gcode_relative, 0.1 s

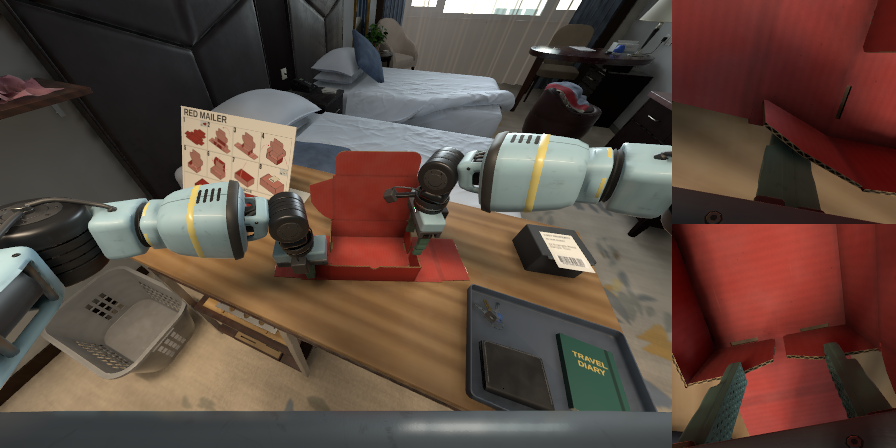R 552 -202 79, 2 0 -100, 100 0 2, 64. L 479 64 36, 5 -12 -99, 1 -99 12, 0. Base. Head 0 47. Camera 183 1 529, 68 0 -73, 0 -100 0

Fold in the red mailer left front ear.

T1 G91 G1 X0.0 Y0.0 Z0.0 A0.0 B0.0 C0.0 S65.2
T2 G91 G1 X9.2 Y-6.1 Z0.2 A1.1 B0.6 C0.0 S0.3
